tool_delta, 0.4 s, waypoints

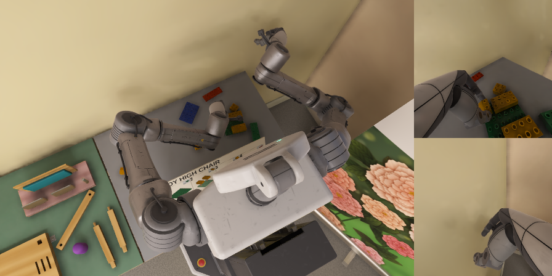R 260 1032 786, -41 73 55, 80 1 60, 26, tips 14 21 134, 16 80 135, 7 47 80, -11 43 71. L 127 1293 553, 31 95 4, 28 -5 -96, 14, tips 15 -29 134, 16 -69 135, 7 -48 68, -11 -46 61. Base. Camera 1335, 3 94 33, 100 -4 0

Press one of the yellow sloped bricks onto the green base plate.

R500500500500500500499t500500500i500500500m500500500r500500500 L501500507504504506486t502462484i507537482m500500500r500500500 B500500500
